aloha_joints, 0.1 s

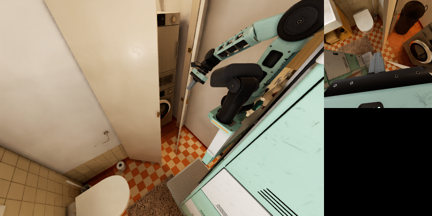R joints 16 -14 14 144 48 51 67, 487 -4 1342, 16 53 -83, 97 -22 5, 0. Torso joints 921. Camera 60 494 1756, 61 -39 -69, -55 -84 -1
[0.284, -0.240, 0.243, 2.516, 0.842, 0.889, 1.174, 0.00, 0.921]

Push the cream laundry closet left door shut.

[0.200, -0.228, 0.379, 2.513, 0.988, 0.723, 1.335, 0.00, 0.921]
